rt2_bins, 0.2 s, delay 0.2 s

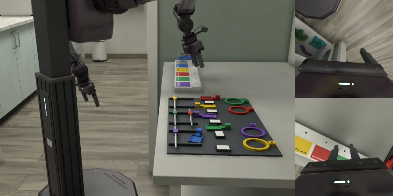R 496 -290 912, 32 -18 -93, -24 -97 10, 36. L 220 269 637, 30 0 -96, 0 100 0, 110. Base. Camera -734 -1353 1305, 61 72 -33, 76 -65 -1

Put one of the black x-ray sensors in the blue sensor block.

0 106 96 128 129 132 139 172 128 128 128 128 128 128 0 128 128 128
